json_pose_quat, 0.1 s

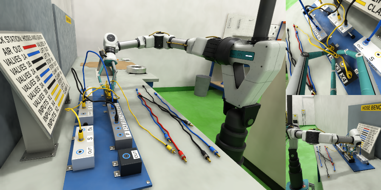R 608 -293 85, 8 59 -80, 41 -76 -51, 29, tips 0 -21 199, 18 10 200, -18 10 199. Base. Camera 682 523 354, -29 -89 -35, -96 29 6
{"arm": {"position": [0.608, -0.293, 0.085], "rotation": [0.295, -0.931, -0.186, -0.103], "gripper": 0.029, "thumb": [0.000, -0.021, 0.199], "index": [0.018, 0.010, 0.200], "middle": [-0.018, 0.010, 0.199]}, "base": [0.000, 0.000, 0.000]}

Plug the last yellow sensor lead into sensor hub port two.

{"arm": {"position": [0.609, -0.295, 0.081], "rotation": [0.421, -0.876, -0.177, -0.153], "gripper": 0.028, "index": [0.018, 0.010, 0.199], "middle": [-0.018, 0.011, 0.199]}}
